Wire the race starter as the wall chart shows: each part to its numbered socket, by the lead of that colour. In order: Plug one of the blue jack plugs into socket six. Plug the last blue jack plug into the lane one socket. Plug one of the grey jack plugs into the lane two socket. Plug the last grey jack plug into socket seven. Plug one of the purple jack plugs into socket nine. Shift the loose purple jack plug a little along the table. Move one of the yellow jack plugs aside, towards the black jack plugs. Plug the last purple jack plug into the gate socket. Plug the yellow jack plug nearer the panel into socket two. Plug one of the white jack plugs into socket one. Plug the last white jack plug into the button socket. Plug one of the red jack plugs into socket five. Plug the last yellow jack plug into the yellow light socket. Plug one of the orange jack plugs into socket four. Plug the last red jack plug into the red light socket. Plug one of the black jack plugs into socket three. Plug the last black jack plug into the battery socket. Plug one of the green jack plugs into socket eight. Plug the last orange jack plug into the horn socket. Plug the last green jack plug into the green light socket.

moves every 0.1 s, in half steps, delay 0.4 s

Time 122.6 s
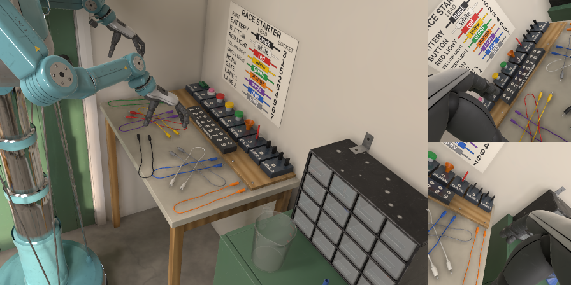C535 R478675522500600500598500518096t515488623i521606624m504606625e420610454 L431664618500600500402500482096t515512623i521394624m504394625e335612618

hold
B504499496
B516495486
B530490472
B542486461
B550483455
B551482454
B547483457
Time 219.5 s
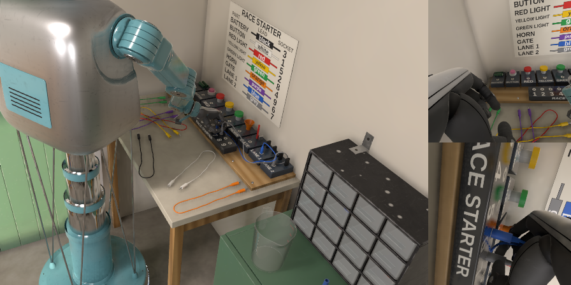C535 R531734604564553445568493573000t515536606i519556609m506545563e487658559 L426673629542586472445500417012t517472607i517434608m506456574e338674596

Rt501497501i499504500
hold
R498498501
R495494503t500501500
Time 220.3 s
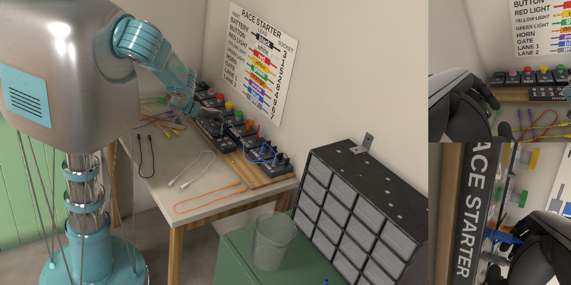C535 R530733604564553445568493573014t518527607i517568608m506544574e487658559 L426673629542586472445500417012t517472607i517434608m506456574e338674596

R486434511501498502500
R487420509505492508500i500499500
R484408508511486517500e592444473
R474396512515480526500e592434466
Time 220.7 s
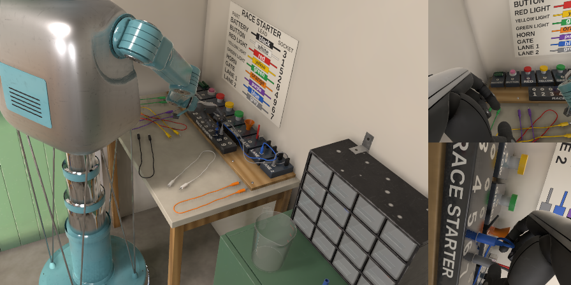C535 R527727607564553445568493573012t518528607i517567608m506544575e490656560 L426673629542586472445500417012t517472607i517434608m506456574e338674596

R464390518517474534500e582434461
R459388522517472537500e569438460
R459394525517470537500e555444464
R459404525515470538500e543450467
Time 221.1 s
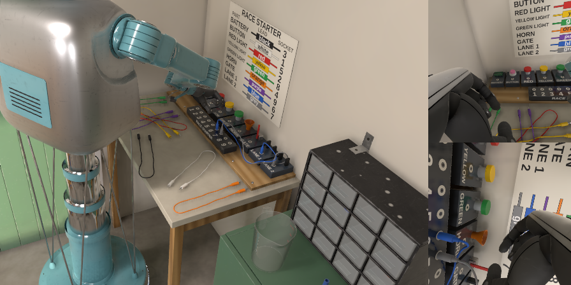C535 R524709609563562454562495578012t518528607i517566608m506544575e506647556 L426673629542586472445500417012t517472607i517434608m506456574e338674596

R462418522510474534500
R473444517506482524500
R483472511504490514500
R493490507
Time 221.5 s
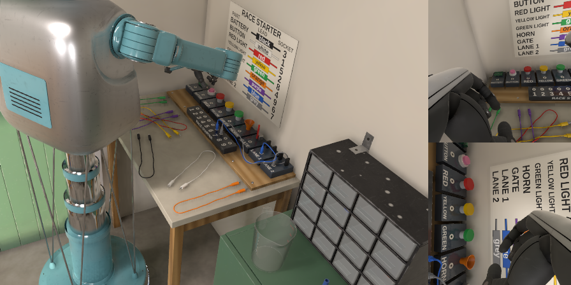C535 R514687615551583477544498590012t518528607i517566608m506544575e521633548 L426673629542586472445500417012t517472607i517434608m506456574e338674596

hold
R500500500
hold
B499499498
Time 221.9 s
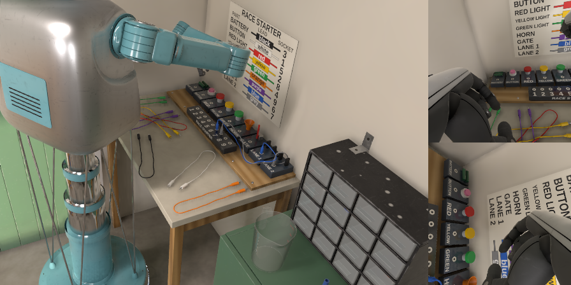C535 R509677618540590486534499594012t518528607i517566608m506544575e526627544 L426673629542586472445500417012t517472607i517434608m506456574e338674596

B497496491
B492490478
B487484464
B482479452
B478476442
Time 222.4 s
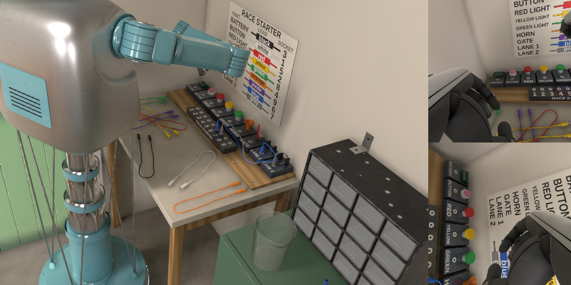C535 R509677618540590486534500594012t518528607i517566608m506544575e526627543 L426673629542586472444500417012t517472607i517434608m506456574e338674596

B475473435
B474471430
B473470428
B473470429
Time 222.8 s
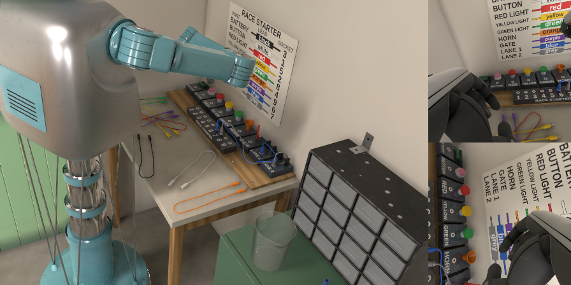C535 R520677599539590482543500590012t518528607i517566608m506544575e530627523 L439673619539586468436500423012t517472607i517434608m506456574e348674595

B474472433
B477475440
B481478448
B485483459
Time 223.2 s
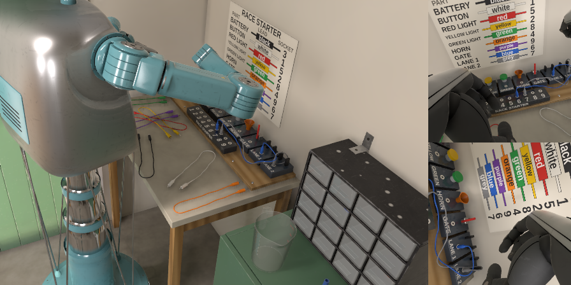C535 R537677556534591474562500579012t518528607i517566608m506544575e530627480 L462673593531586460421500438012t517472607i517434608m506456574e368674589

B490488472
B495494485
hold
hold
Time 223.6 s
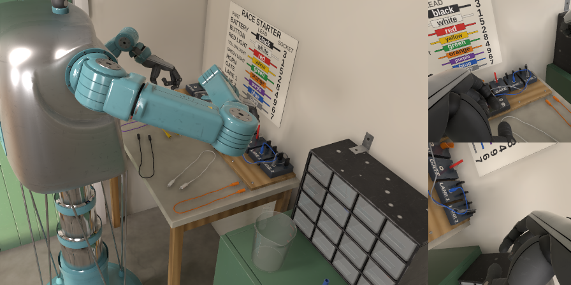C535 R543676515528591468575499566012t518528607i517566608m506544575e522627442 L477673565523586455411500455012t517472607i517434608m506456574e384674580

hold
hold
hold
R500504500e498510501 L500504500
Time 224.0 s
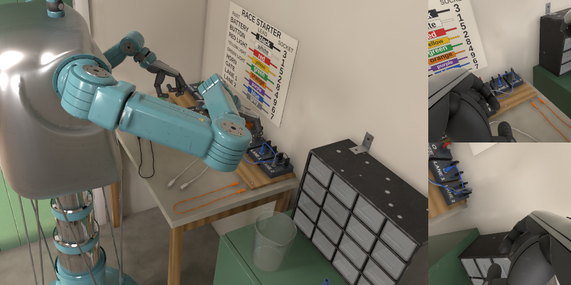C535 R544677503526591467579499561012t518528607i517566608m506544575e518627432 L480673557520586454408500460012t517472607i517434608m506456574e388674577

R501514502e494534499 L501514502e499510506
R500526500e492558498 L500526500e499522510
R500538500e493574500 L500536500e499534510
R500548500e491580501 L500548500e497540507
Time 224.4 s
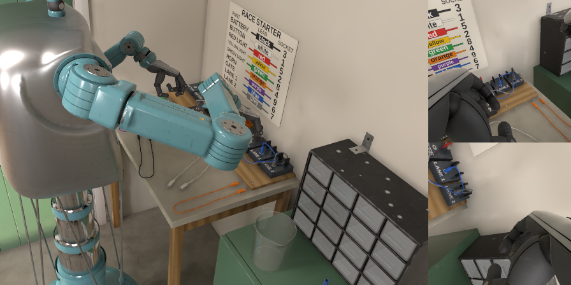C535 R544677504526591467579500561012t518528607i517566608m506544575e519627432 L480673558521586454409500460012t517472607i517434608m506456574e388674577

R500554500e491580501 L500554500e493542504
R500552500e491574501 L500552500e496542505
R500546500500500500500e495566503 L500544500e500542507
R500546500e497564502 L500544500e502542506
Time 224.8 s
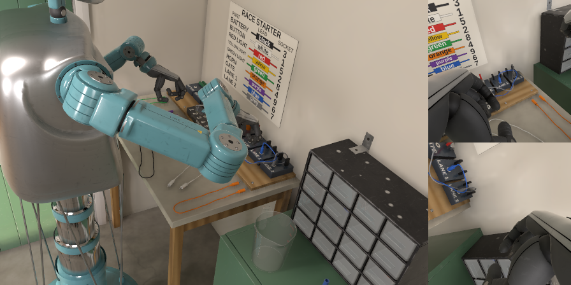C535 R544682504526591467579500561012t518528607i517566608m506544575e517638432 L480679558520586454409500459012t517472607i517434608m506456574e388678578

R500544500e497564502 L500544500e502542506
R500542500e498562504 L500542500e503542505
R500542500e498562504 L500542500e503542505
R500544500e496564505 L500542500e503542508
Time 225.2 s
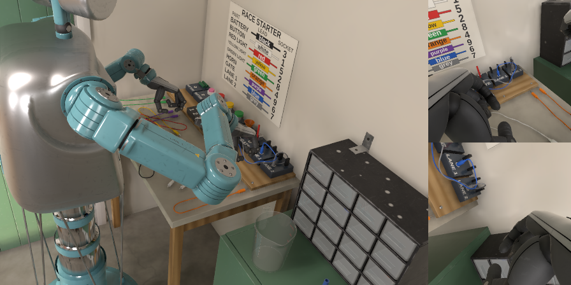C535 R544693504526591467579500561012t518528607i517566608m506544575e516654432 L480690558520586454409500460012t517472607i517434608m506456574e387688580

R500544500e496566505 L500542500e503542508
R500542500e494566506 L500542500e503542508
R500538500e494566506 L500540500e503540508
R500530500e494564509 L500532500e507538510
